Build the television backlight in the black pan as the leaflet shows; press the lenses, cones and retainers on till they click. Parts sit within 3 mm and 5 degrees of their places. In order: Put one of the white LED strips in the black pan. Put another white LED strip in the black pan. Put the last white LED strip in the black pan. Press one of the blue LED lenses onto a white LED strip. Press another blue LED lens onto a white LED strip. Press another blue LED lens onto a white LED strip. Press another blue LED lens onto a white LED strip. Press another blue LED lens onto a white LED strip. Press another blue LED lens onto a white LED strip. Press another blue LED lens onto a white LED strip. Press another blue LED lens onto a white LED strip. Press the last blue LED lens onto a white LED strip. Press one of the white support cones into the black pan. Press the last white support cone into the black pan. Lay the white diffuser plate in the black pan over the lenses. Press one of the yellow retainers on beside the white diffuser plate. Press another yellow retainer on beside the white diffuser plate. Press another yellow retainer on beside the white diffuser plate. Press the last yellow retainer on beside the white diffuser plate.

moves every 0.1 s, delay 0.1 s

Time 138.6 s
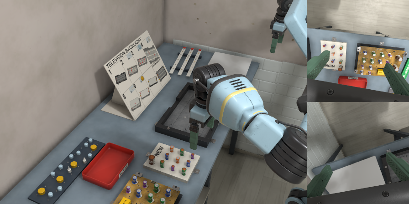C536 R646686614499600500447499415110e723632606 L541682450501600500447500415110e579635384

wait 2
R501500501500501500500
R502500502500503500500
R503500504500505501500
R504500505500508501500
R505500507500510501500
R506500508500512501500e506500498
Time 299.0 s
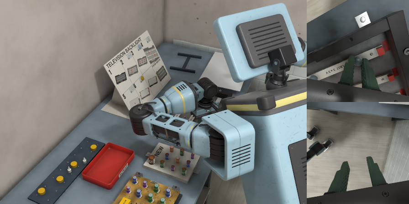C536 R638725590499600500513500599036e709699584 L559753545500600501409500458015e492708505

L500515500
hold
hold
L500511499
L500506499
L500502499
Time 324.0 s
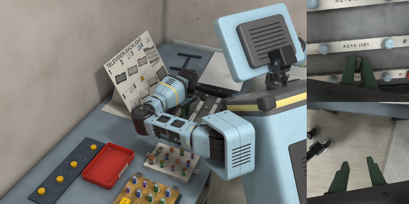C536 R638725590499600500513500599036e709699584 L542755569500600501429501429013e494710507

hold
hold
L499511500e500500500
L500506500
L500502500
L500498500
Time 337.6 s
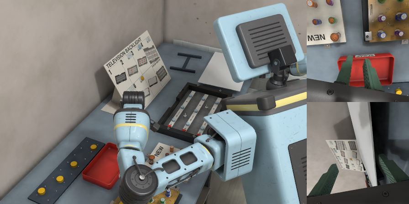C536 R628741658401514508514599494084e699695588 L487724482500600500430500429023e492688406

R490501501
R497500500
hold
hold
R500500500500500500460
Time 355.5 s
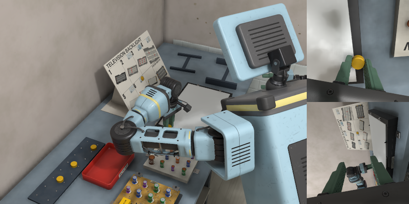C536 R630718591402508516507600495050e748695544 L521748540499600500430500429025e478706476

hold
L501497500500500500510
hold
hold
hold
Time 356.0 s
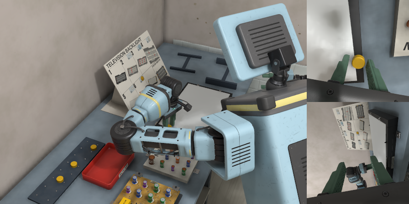C536 R630718591402508516507600495050e748695544 L521747540499600501430500429035e478705476

hold
hold
L498494498
L494484496
L483480490
L468484480e492486466
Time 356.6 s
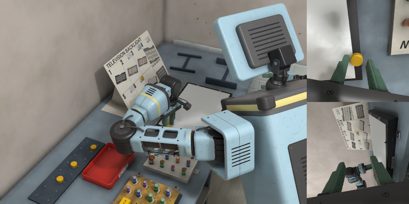C536 R630718591402508516507600495050e748695544 L520744539499600500430500429035e478704475

L457491472
L453496470
L452499470
L452500470
L452500469500500500500
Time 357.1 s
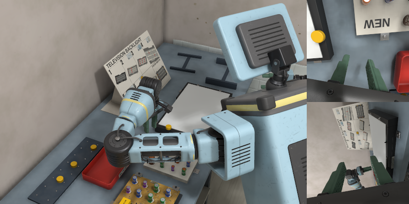C536 R630718591402508516507600495050e748695544 L498740526500600500430500429035e475698452

L452500469
L452500469
L453499470
L453499470
L453500470
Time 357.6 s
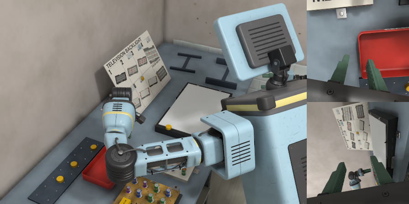C536 R630718591402508516507600495050e748695544 L472740509500600500430500429035e478693432

L452500469500500501500
L452500469
L453500469
L453500470
L453500470
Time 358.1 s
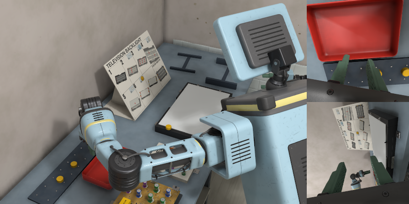C536 R630718591402508516507600495050e748695544 L446740493500600500430501429035e482690423

L453500470
L454502470
L455505471
L463511477
L478518486
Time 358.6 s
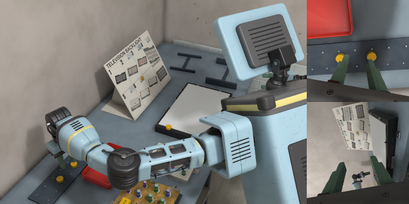C536 R630718591402508516507600495050e748695544 L421741477501600501430501429035e480691426

L490517494
L497508499
hold
hold
L500500500
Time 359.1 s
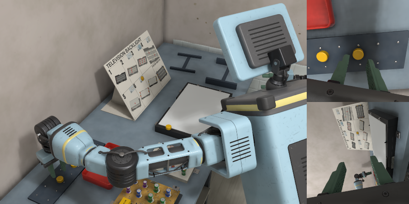C536 R630718591402508516507600495050e748695544 L415746473500600501430501429035e479693429

hold
hold
hold
L500499501
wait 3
L500507500
L501514499499500501500
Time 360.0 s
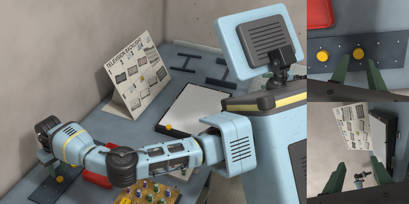C536 R630718591402508516507600495050e748695544 L415746473500600500430500429035e479693429

L501516499
L500515499
L500513500
L500511500
L500507500
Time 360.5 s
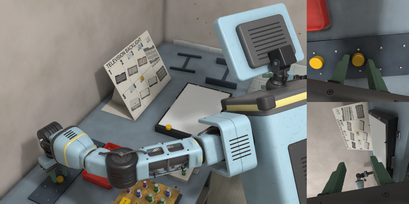C536 R630718591402508516507600495050e748695544 L415754473500600500430499429035e479694429

hold
hold
hold
L500499500500500500465
hold
hold
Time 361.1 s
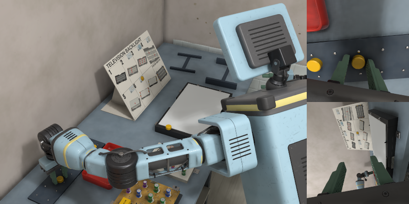C536 R630718591402508516507600495050e748695544 L415756473500600500430499429029e479694429

hold
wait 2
L500494500
L500482500
L506471503
L517463507
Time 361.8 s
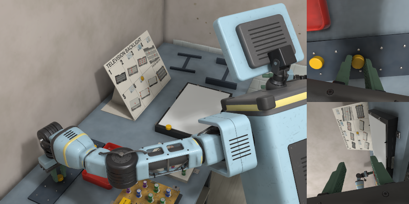C536 R630718591402508516507600495050e748695544 L415752473499600500430499429025e479693429

L530468513
L543482518500500499500
L550494521
L552499522
L552501523501500499500
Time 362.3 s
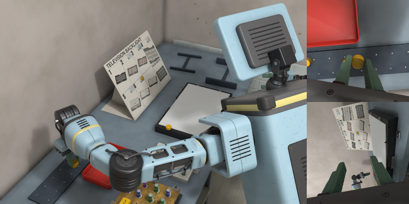C536 R630718591402508516507600495050e748695544 L433739480499600499430499429025e483688420

L552501523e504499492
L553500522
L553500523
L553501523
L553501523500500498500
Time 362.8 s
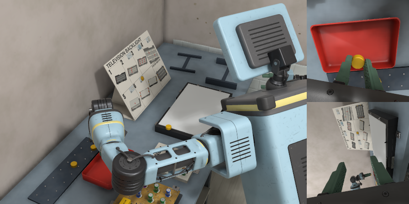C536 R630718591402508516507600495050e748695544 L461739492498600500430499429025e485686417

L552500523
L552500523
L553500522
L552500522
L552500522
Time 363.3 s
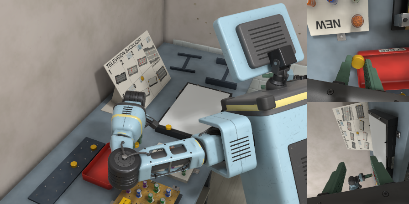C536 R630718591402508516507600495050e748695544 L489739503499600500430499429025e480691426

L552500522e489517544
L552499522500500499500
L552499522
L553500522
L553500522e504510564
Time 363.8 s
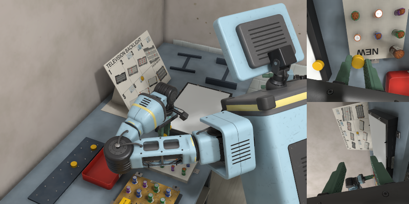C536 R630718591402508516507600495050e748695544 L517738515499600500430500429025e475701452

L551500521e509499563
L547499520500500499500e512491557
L539499517e513489546
L528499512e510487531
L516500506e506490517
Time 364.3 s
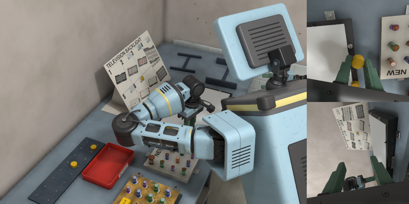C536 R630718591402508516507600495050e748695544 L543738526499600500430500429025e480701484

L506500502e502495506
hold
hold
hold
hold
L500510499
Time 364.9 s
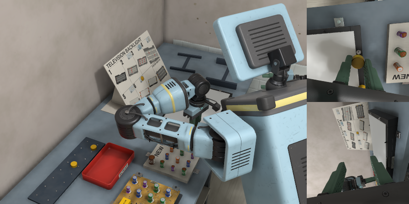C536 R630718591402508516507600495050e748695544 L547738527500600500430500429025e481698488

L500519498
L500521498
L500517499
L501513500
L500510500
